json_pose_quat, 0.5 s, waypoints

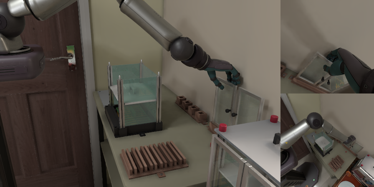R 784 -223 216, 37 -1 -93, 93 -1 37, 19, tips 16 43 123, 21 77 126, 4 77 125, -12 77 122, -27 86 110. Base. Camera 245 -941 506, 27 90 -35, 96 -29 -1
{"arm": {"position": [0.784, -0.223, 0.216], "rotation": [0.135, 0.698, 0.691, 0.132], "gripper": 0.019, "thumb": [0.016, 0.043, 0.123], "index": [0.021, 0.077, 0.126], "middle": [0.004, 0.077, 0.125], "ring": [-0.012, 0.077, 0.122], "little": [-0.027, 0.086, 0.110]}, "base": [0.000, 0.000, 0.000]}

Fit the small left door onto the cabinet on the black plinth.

{"arm": {"gripper": 0.000, "thumb": [0.020, 0.061, 0.113], "index": [0.021, 0.065, 0.124], "middle": [0.004, 0.068, 0.125], "ring": [-0.012, 0.072, 0.122], "little": [-0.028, 0.089, 0.109]}}
